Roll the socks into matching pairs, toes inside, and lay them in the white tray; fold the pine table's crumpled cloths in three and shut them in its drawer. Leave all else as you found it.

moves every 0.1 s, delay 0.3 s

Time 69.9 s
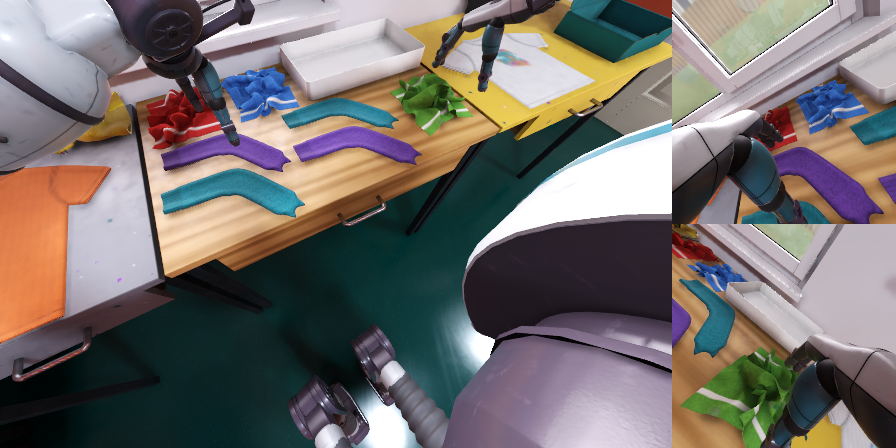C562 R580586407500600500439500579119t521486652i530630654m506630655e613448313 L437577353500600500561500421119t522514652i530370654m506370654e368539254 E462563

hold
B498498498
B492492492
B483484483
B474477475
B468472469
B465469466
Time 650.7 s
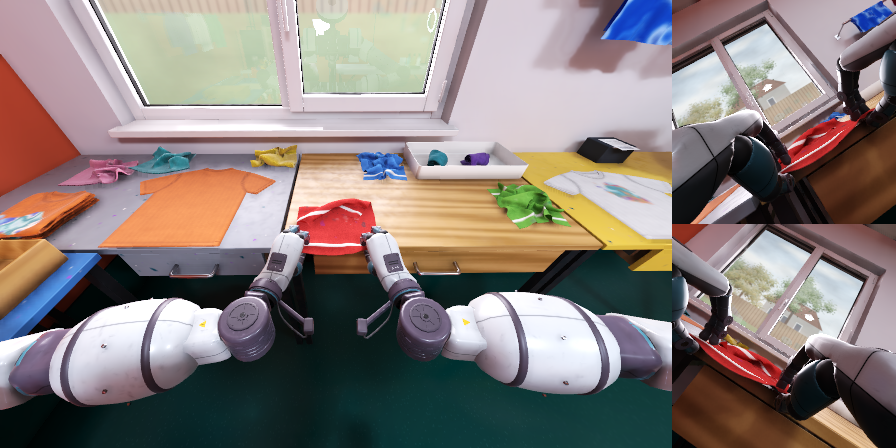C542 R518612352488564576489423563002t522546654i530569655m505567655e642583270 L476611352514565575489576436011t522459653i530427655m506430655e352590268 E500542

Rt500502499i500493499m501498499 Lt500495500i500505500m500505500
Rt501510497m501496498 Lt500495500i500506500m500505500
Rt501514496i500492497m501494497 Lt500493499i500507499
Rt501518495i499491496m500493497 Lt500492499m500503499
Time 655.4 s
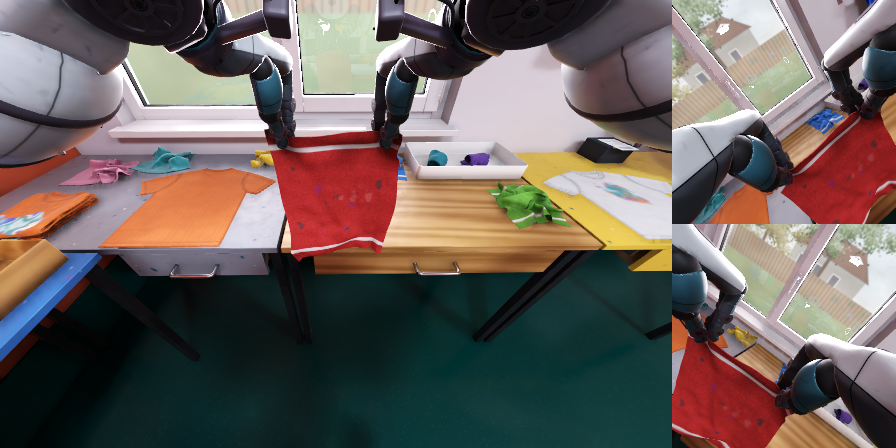C542 R518536348496596527484473595000t522548655i530567656m506562655e635528293 L476535349505596527482527405000t521453654i530438655m505439655e363537300 E500542

L500500500
hold
hold
hold
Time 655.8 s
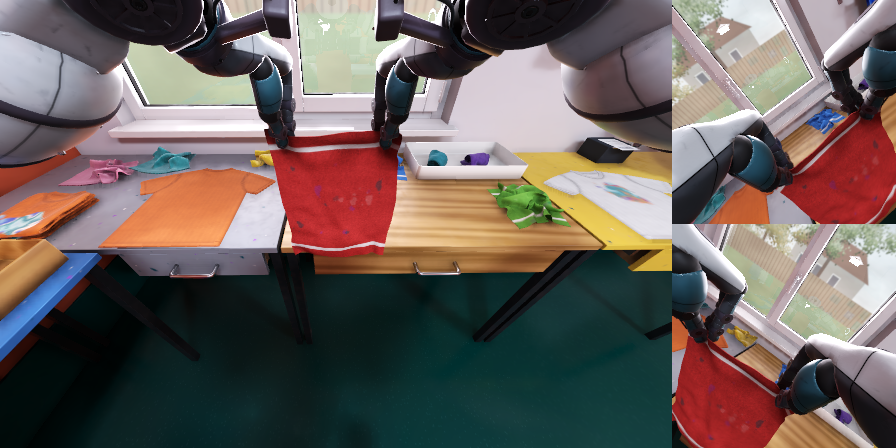C542 R518536348496596527484472595000t522548655i530567656m506562655e635528293 L476535349505596527482527405000t521453654i530438655m505439655e363537300 E500542

hold
hold
R500507500 L500505500499500500500
R500514501499500500500 L500511501498500500500
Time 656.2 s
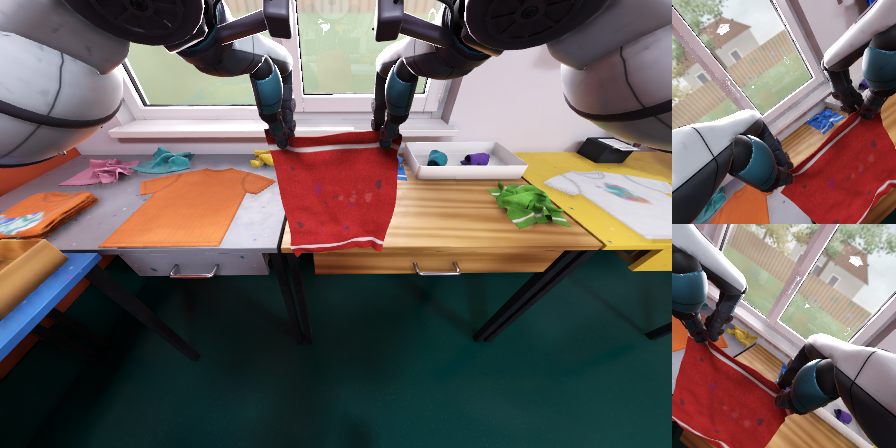C542 R518536348496596527484472595000t522548655i530567656m506562655e635528293 L476535349505596527482528405000t521453654i530438655m505439655e363537300 E500542

R500522502497500500500 L500518502497500500500
R500526503496500499500 L500521503496500501500
R500526505495500499500e501509500 L500522505495500501500
R500524509495500499500e499506501 L500520509495500501500
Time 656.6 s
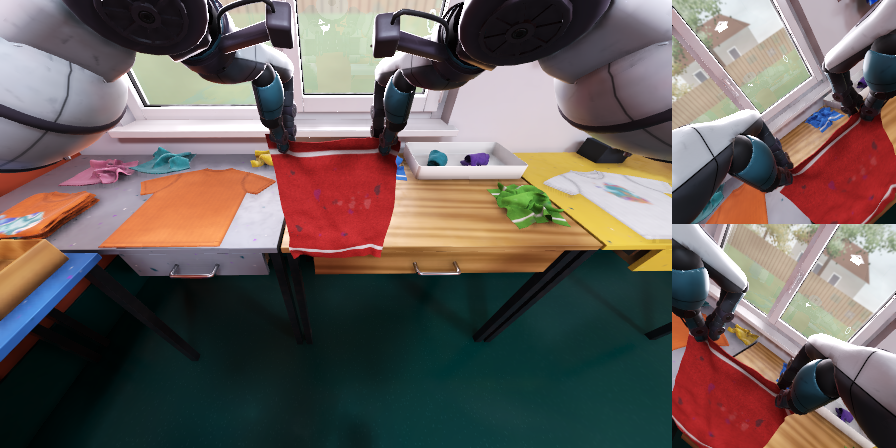C542 R518541349496597525484474595000t522548655i530567656m506562655e635531293 L476539349505597525482525405000t521453654i530438655m505439655e362540300 E500542

R500519519494500499500 L500518519494500501500
R500516528493500499500 L500516529493500501500
R500516532494500499500 L499516533494500501500e507505506
R500517530495500499500 L499518532495500501500e508504506
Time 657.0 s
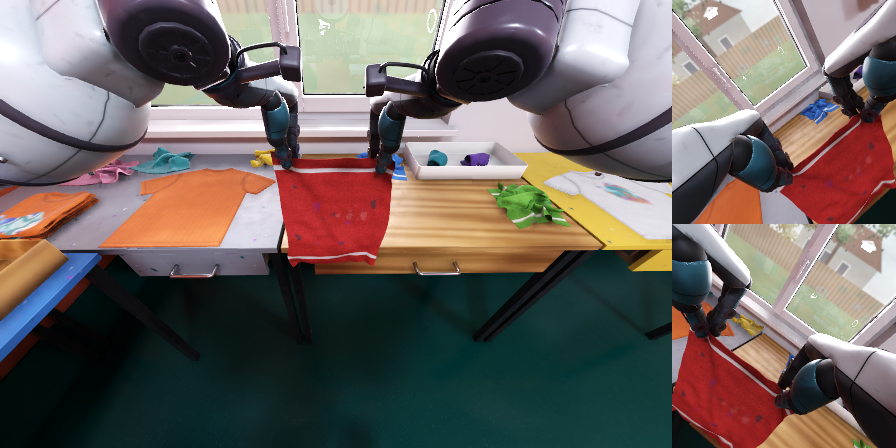C542 R518550351497598519484480597000t521548655i530567656m506562655e635533293 L476547352503598519482519403000t521453654i530438655m505439655e363543300 E500542

R500517528496500499500 L499517529496500501500e508505506
R500517527496500500500 L499517528497500501500e508507506
R500519526497500500500 L499519528497500501500e507508505
R501520526497500499500 L500521527497500500500e508508505
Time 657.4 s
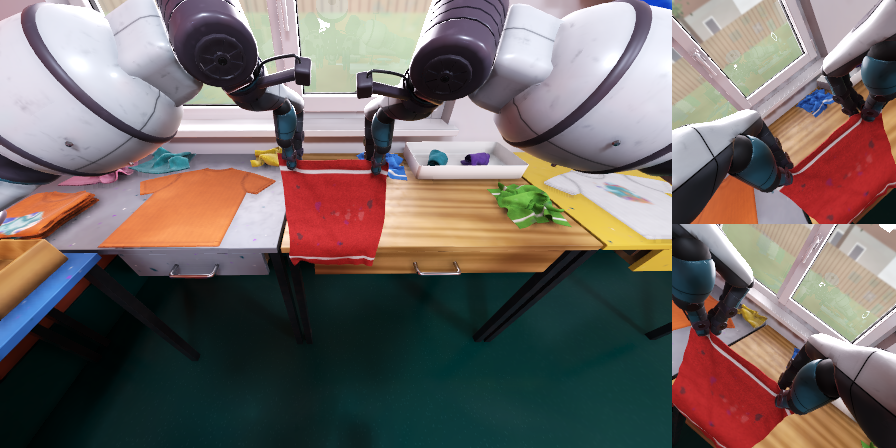C542 R518557363499599510483490598000t521548655i530567656m506562655e631536297 L476554364501600509482509402000t521453654i530438655m505439655e366545302 E500542

R501521525497500499500 L500521526497500500500
R500522524497500500500 L499523525497500500500
R500522524498500500500 L499523525498500501500
R500523524498500499500 L499523525498500501500
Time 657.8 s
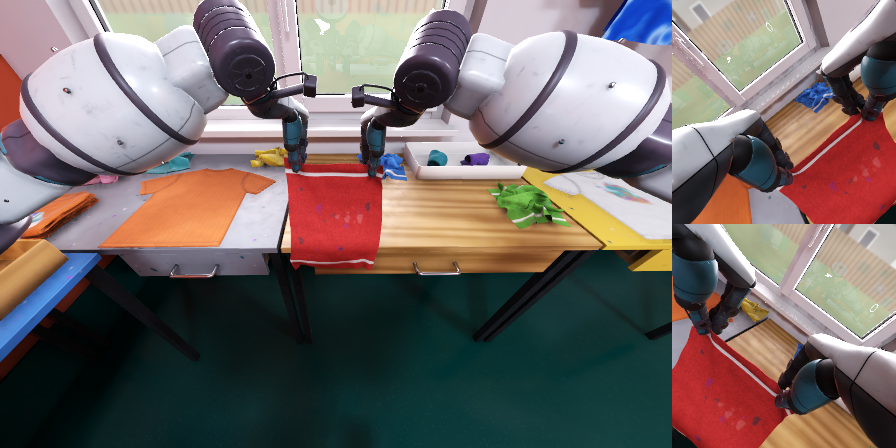C542 R518566375500600504483496599000t521548655i530567656m506562655e627541301 L476563377500600503482503402000t521453654i530438655m505439655e371549306 E500542

R501522524e492507506 L499523525
R501522524e493507505 L499523525
R500522524e492509505 L499523525
R501523524e493510504 L499522525
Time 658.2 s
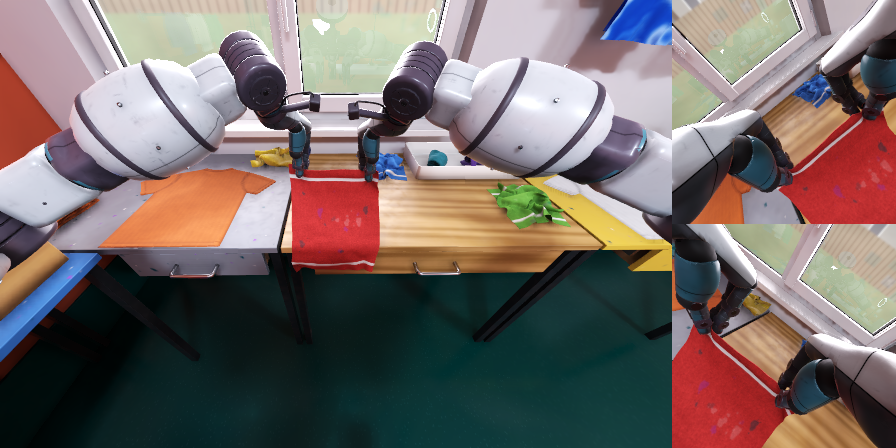C542 R518574384500600500483500599000t521548655i530567656m506562655e623544303 L476571386500600499482499402000t521453654i530438655m505439655e374552307 E500542

R501522525 L499523525
R501522525 L499523525e508507504
R501520525 L498521526
R501517526 L498518527
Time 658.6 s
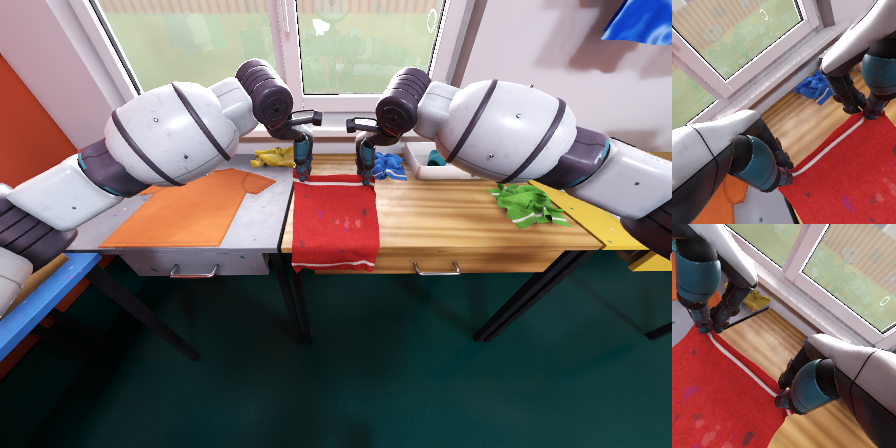C542 R518584394501600500483500599000t522548655i530567656m506562655e620547305 L477581396500600499482499402000t521453654i530438655m505439655e377556309 E500542

R501513526 L499514526
R501510524 L499510525
R501506520 L498506521
R500503514e494498504 L498503515
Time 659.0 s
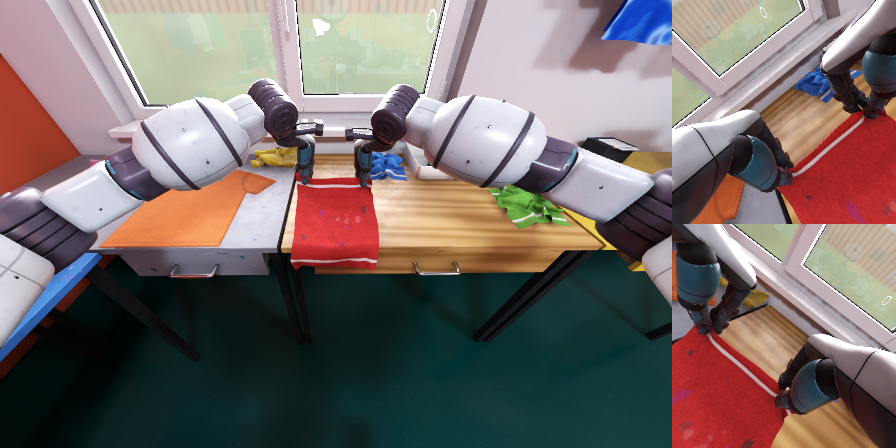C542 R518591405500600500483500599000t522548655i530567656m506562655e616551308 L477589407500600499482499402000t521453654i530438655m505439655e381559311 E500542

R501501508 L498501508
hold
hold
hold
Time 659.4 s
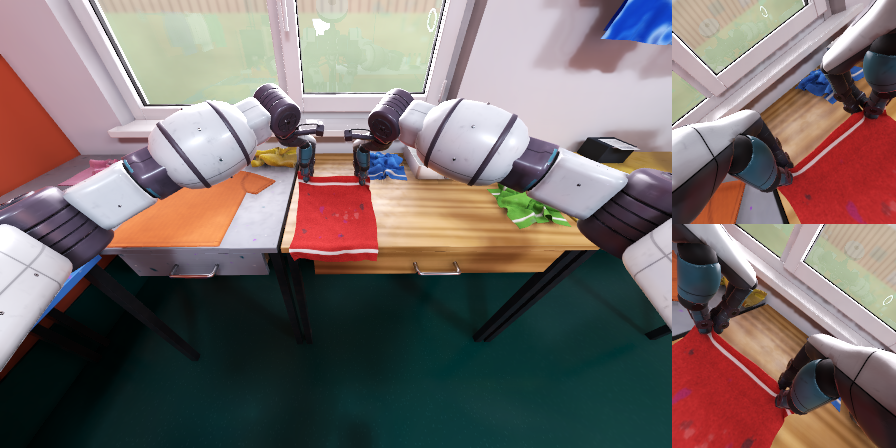C542 R518594413501600500483500599000t522548655i530567656m506562655e611552311 L477592415500600499482499402000t521453654i530438655m505439655e386560314 E500542

hold
hold
hold
hold
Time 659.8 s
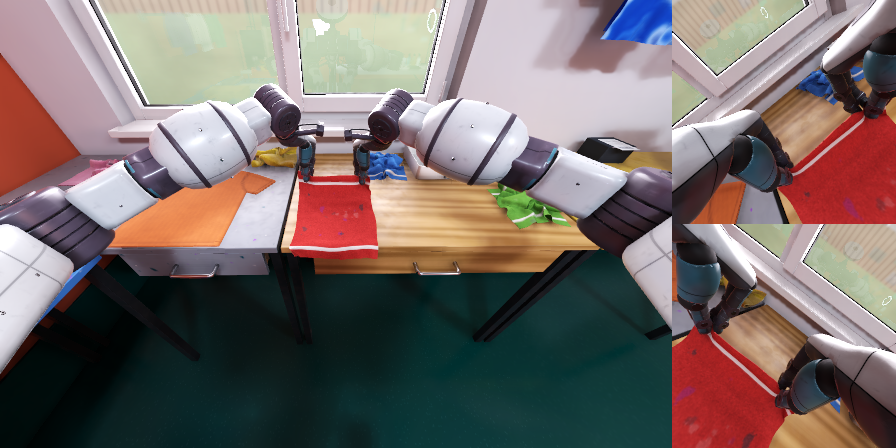C542 R518594413500600500483500599000t522548655i530567656m506562655e611552311 L477592415500600500482500402000t521453654i530438655m505439655e386561314 E500542

hold
hold
R501500506 L499499506
R500500511 L500500511
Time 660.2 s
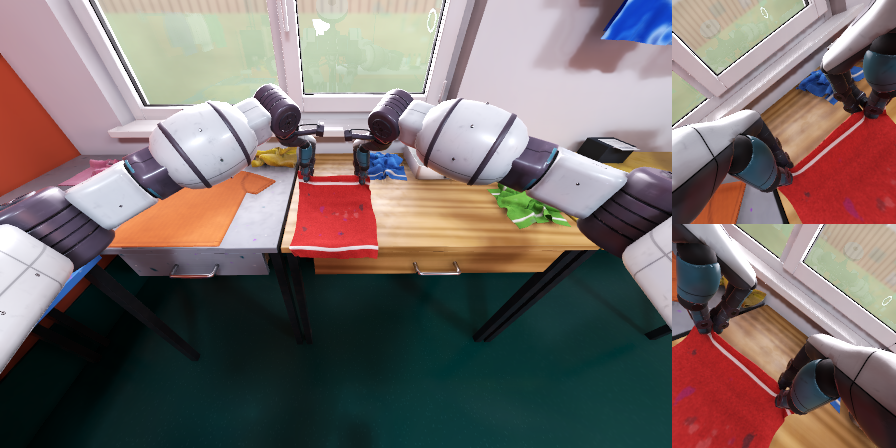C542 R518594413500600501483500599000t522548655i530567656m506562655e611552311 L477592415500600500482500402000t521453654i530438655m505439655e386561314 E500542

R500503510 L500503510e505497503
R500506504501500501500 L500506504502500500500
R500510493505500501500 L500507492505500499500
R501511484508500501500 L500509481508500499500
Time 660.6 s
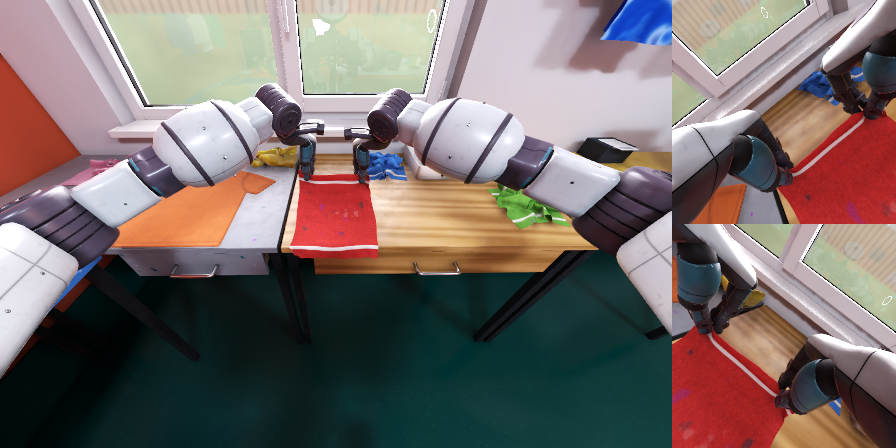C542 R518595416500600500483500599000t522548655i530567656m506562655e609552312 L477593418500600499482499402000t521453654i530438655m505439655e388560315 E500542

R501509478510500501500 L499508474509500499500
R501507476510500502500 L499505472510500499500
R500507476510500502500e522511483 L499506472510500498500e475511480
R501507477510500502500e520511483 L500507472510500498500e477511480
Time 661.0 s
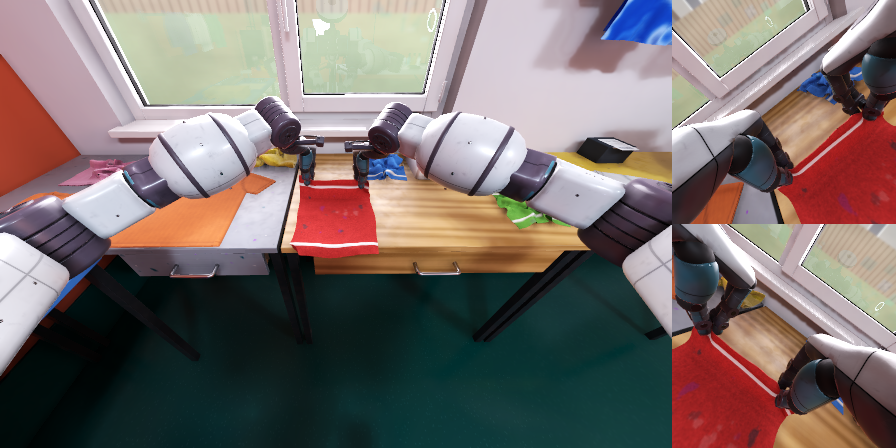C542 R518599411499599510483490598000t522548655i530567656m506562655e615557308 L477596413501600509482509402000t521453654i530438655m505439655e382565310 E500542

R501507478511500502500e519513482 L500509473511500498500e479513479
R501508477511500502500e517515482 L500510474511500498500
R500509477511500502500e516516482 L500511474511500498500
R501509477511500502500 L499510474511500498500
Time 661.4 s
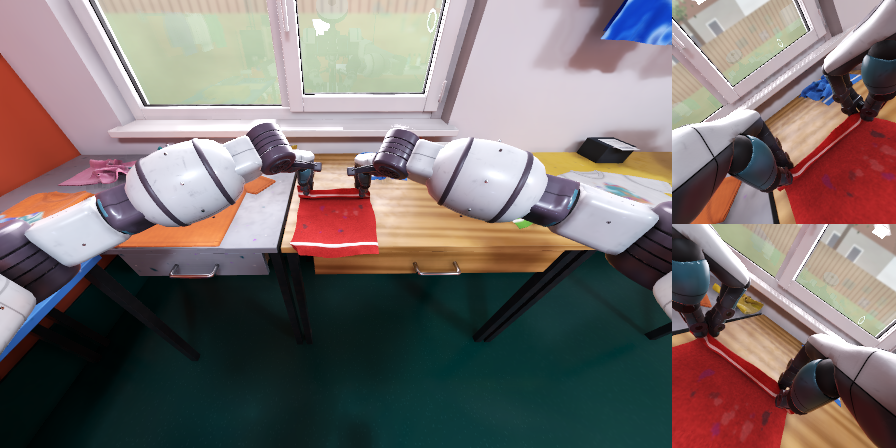C542 R518602402496597525484474595000t522548655i530567656m506562655e623562300 L477599401504597525483525405000t521453655i530438655m505439655e372570302 E500542

R501508477510500502500 L500510474510500499500
R501508477510500502500 L500510475510500499500
R500507478509500501500 L501510477509500499500
R500507480508500501500e509511486 L500510479508500499500e490511483
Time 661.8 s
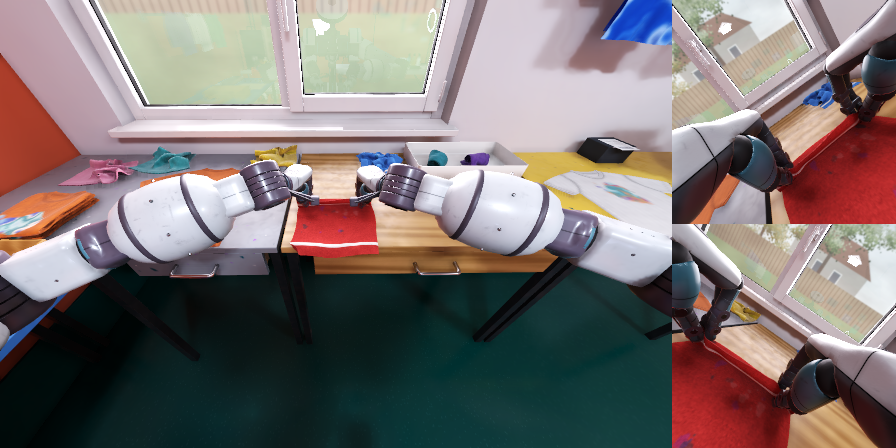C542 R518605393493591540485459590000t522548655i530567656m506562655e630569292 L477602391507591540484540410000t521453655i530438655m505439655e365577293 E500542

R500504484506500501500 L500507484506501499500e492507487
R500504488504500501500 L500505488504501499500
L500503494
hold
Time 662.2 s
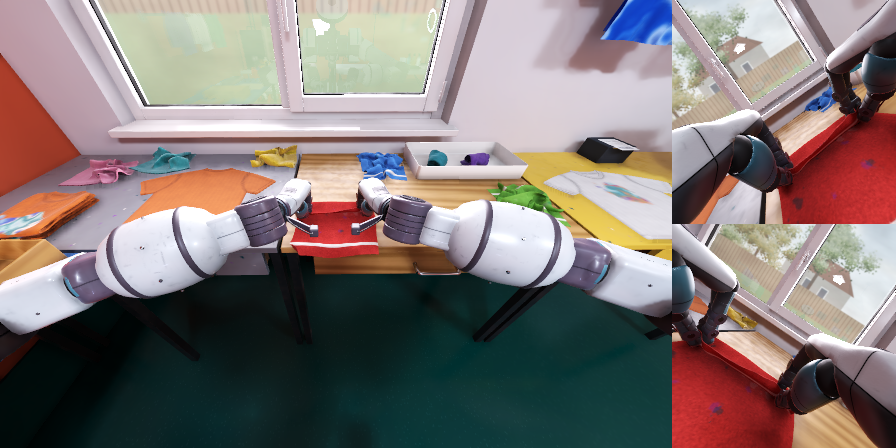C542 R518607385492586551486448584000t522548655i530567656m506562655e633574286 L477606383509586550485551416000t521453655i530438655m505439655e361582286 E500542

hold
R500501500
hold
hold
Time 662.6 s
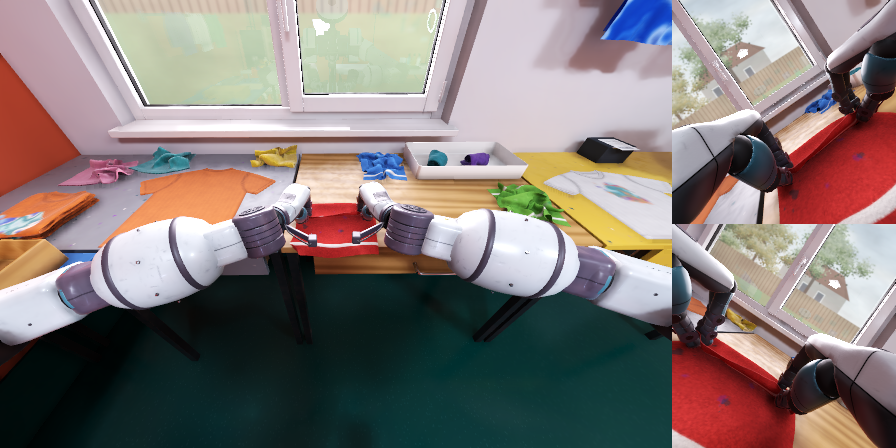C542 R518607384491585552486447584000t522548655i530567656m506562655e634575285 L477606381510585552485553416000t521453655i530438655m505439655e360583284 E500542

hold
R500501500
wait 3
R500498500t501512496i500492497m500498498 L500499500t502488496i500505498m501501499
R499496501t500500498i500502499m500508500 L500497500t501499498i500493501m500491500
R498495500t500487499i500517501m500518500 L500496499t501511499i500481501m500480500
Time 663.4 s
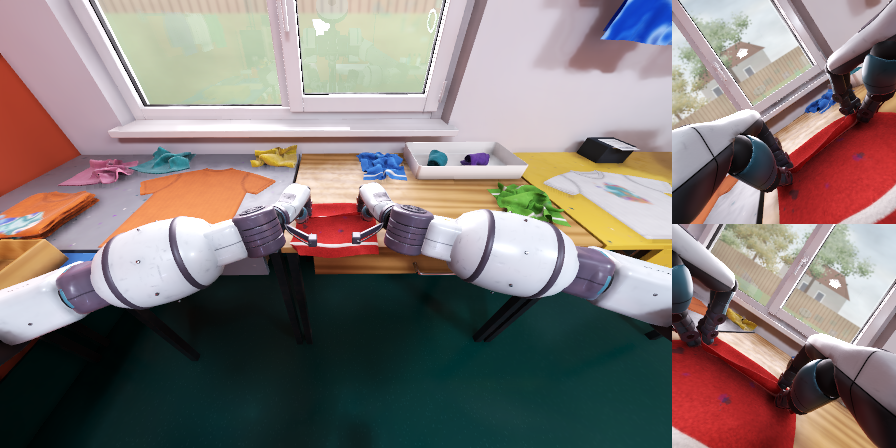C542 R518608384491585552486447584000t522548655i530567656m506562655e634576285 L477606381510585552485552416000t521453655i530438655m505439655e360583284 E500542

R498496499501500500500t500482499i500519500m500516500 L500497498t501515499i500477500m500482500
R499497496t500483500i500515499m500516500 L501497496501500500500t501515500i500480498m500484500
R500497494502500500500t500492500i500505499 L501496494502499500500t500508500i500490499
R500496493 L501496493i500497500
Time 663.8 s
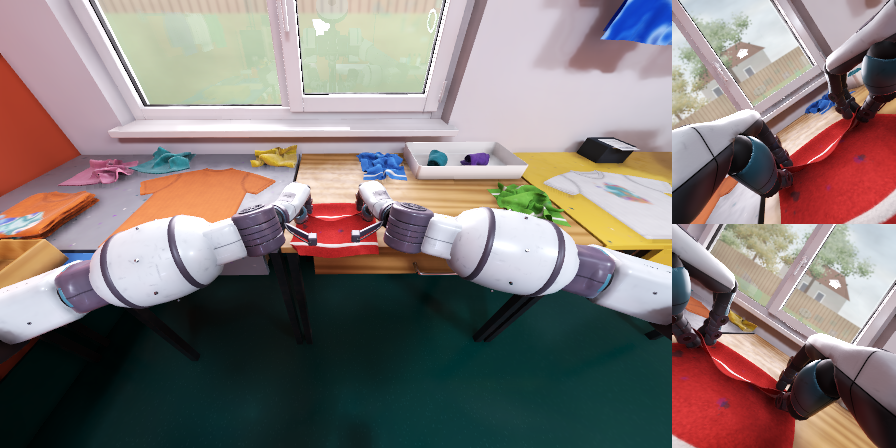C542 R517606384491585553486447583019t522539653i530580656m506577654e633575285 L477605381510585552485553416018t521462653i530424656m505423654e360583284 E500542

R500495492501500500500 L500495492501500500500
R500494491501500500500 L500494491
R500494491 L500494490501500500500
R500496494501500500500 L501497494501500500500
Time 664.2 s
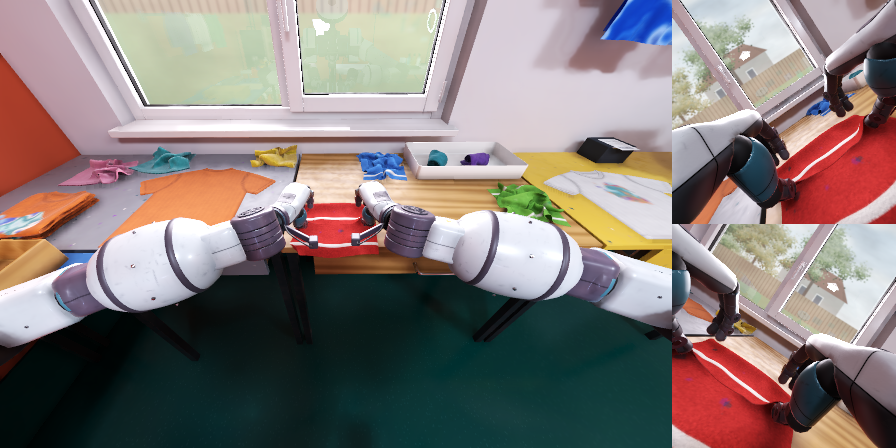C542 R517604381491584554486445582034t522531653i530585655m506586654e634576284 L477603378509584553485554417035t522470653i530414655m505415654e360584283 E500542

L500499498
hold
hold
R500496494t500499500i500501500 L502497495t500501500i500499500m500499500
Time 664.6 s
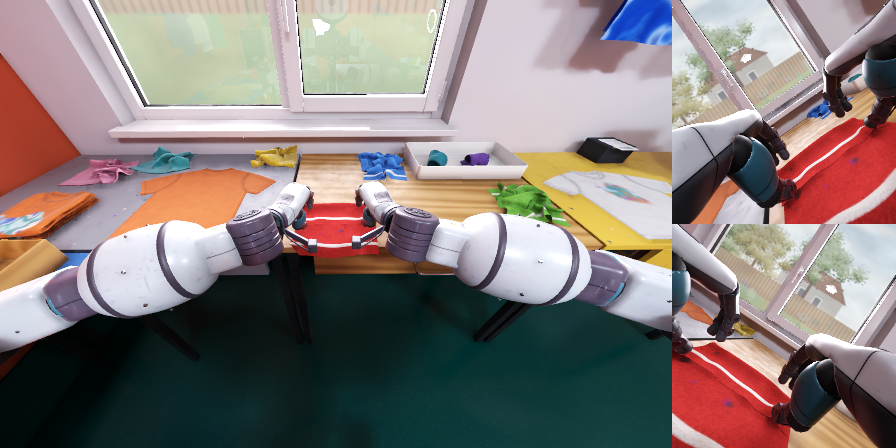C542 R517603378491583555486444582034t522531653i530585655m506586654e635576283 L477602376510583555485555418035t521470653i530414655m505415654e359584283 E500542

R499492486t500496500i500504500m500504500e504495498 L503493490501500500500t500504500i500496500m500495500e499497501
R499490477501500501500t500492500i500508500m500508500e506496495 L505490483t500508500i500492500m500492500e498497500
R498490471502500501500t500490500i500510500m500510500e507499492 L505489477502500499500t500510500i500490500m501490500e498499497
R499494464503500500500t500489500i500511500m500511500e507503489 L504493470503500499500t500511500i500489500m501490500e496504493
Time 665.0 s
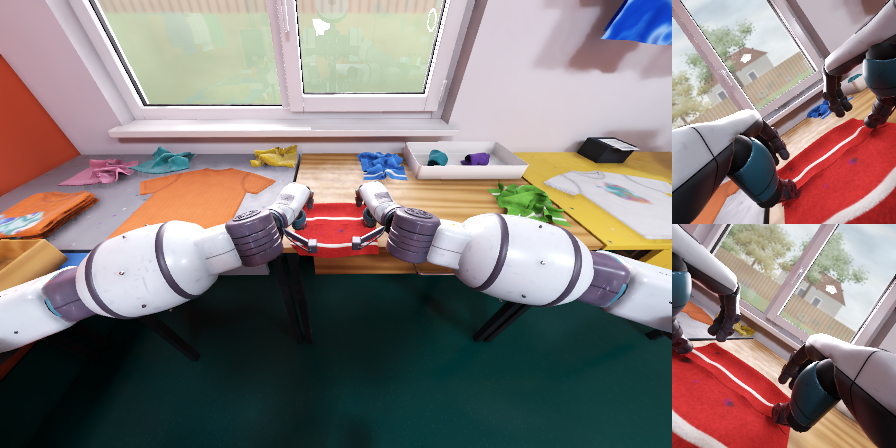C542 R517602377491583555486444582035t522531653i530586655m506586654e635576283 L477601374510583554485555418036t521470653i530414655m505414654e359584282 E500542

R499498459504500500500t500491500i500508500m500508500e508506487 L503498464504500500500t500509500i500492500m500492500e495507489
R499506454504500501500e508512483 L502505457504500500500e493511484
R500511454505500501500e507516481 L501510454505500499500e493515479
R500516463507500501500e505519481 L500517462507500499500e494518477
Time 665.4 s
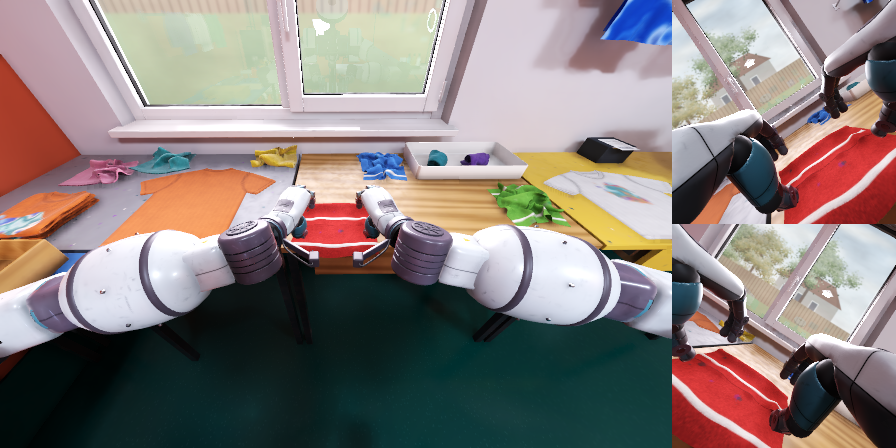C542 R517598364490581558486441579058t521519653i530598655m505598655e638575280 L479597364511581558486559420059t521481653i530402655m506402655e358583281 E500542

R500520475508500501500e503520482 L500521474508500499500e496518478
R500527488509500501500e501521483 L500527488509500499500e498519479
R501532497509500501500e499521484 L500532497509500499500e500519480
R501531502508500501500e498519486 L500531502508500499500e501517483
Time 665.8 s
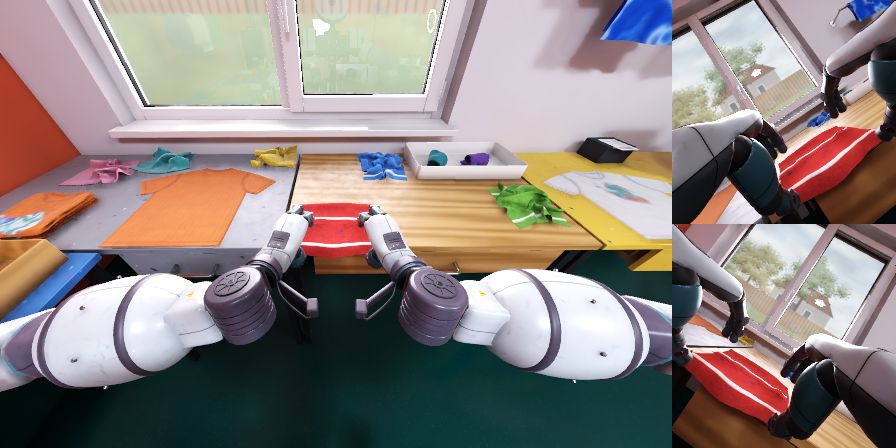C542 R517603346489574567488433573065t521515653i530600655m505601655e641583271 L479602347512574566487567427066t521485653i530399655m506399655e354591271 E500542

R500525503507500501500e498515490 L500524503507500499500e501512488
R500514502 L500514502e501507494
R500505500
hold
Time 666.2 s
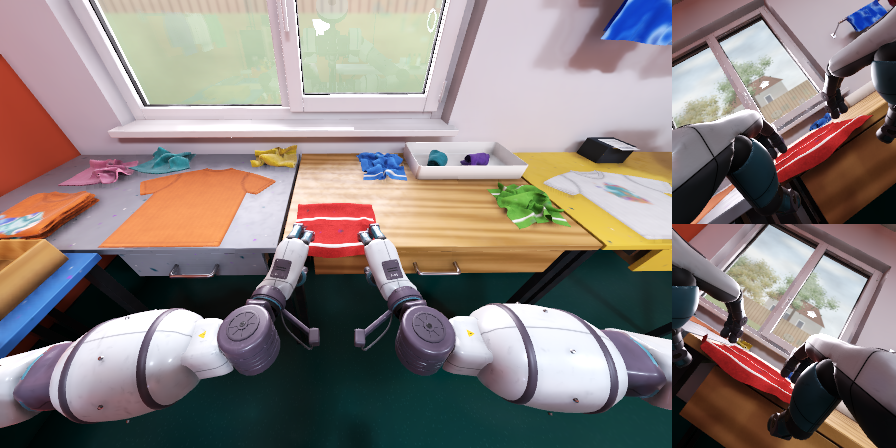C542 R517615346488565575489424564065t521515653i530601655m505601655e641591265 L479614347513566574488575435066t521485653i530399655m506399655e354598264 E500542

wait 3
R500500501
R500499501
hold
hold
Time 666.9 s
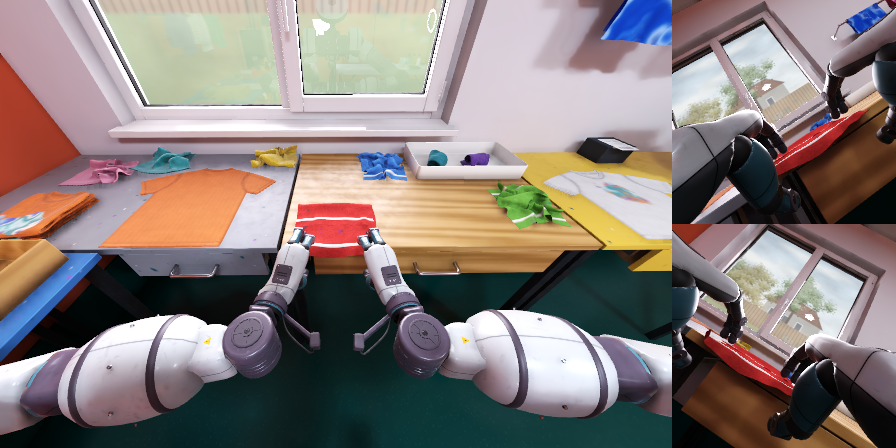C542 R517616346488564575489424564065t521515653i530601655m505601655e641592264 L479615347513565575488576436066t521485653i530399655m506399655e354599263 E500542

hold
R499501506 L500501506
R499502512 L500501512
R499502515 L501502515
R499502515 L501502514
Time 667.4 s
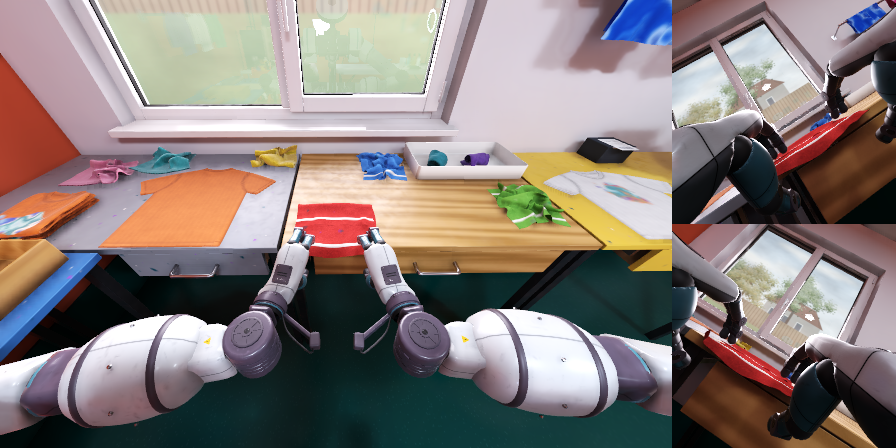C542 R517616347488564575489424564065t521515653i530601655m505601655e641591265 L479615347513565575488576436066t521485653i530399655m506399655e354599263 E500542

R499502515e497498507 L501502514
R499501513e497498507 L501502513
R499501509e498499504 L501501509
Re499500501
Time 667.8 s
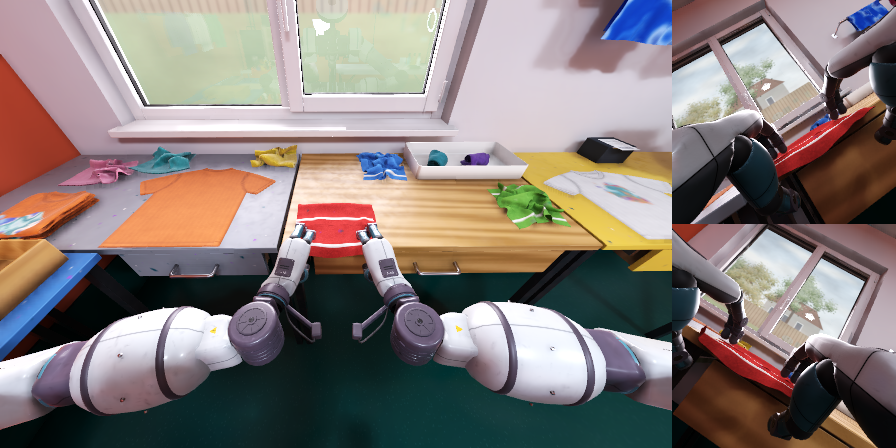C542 R516617353488565575489424564065t521515653i530601655m505601655e639592267 L479616353513565575488576436066t521485653i530399655m506399655e356599266 E500542

L500499500
hold
hold
hold
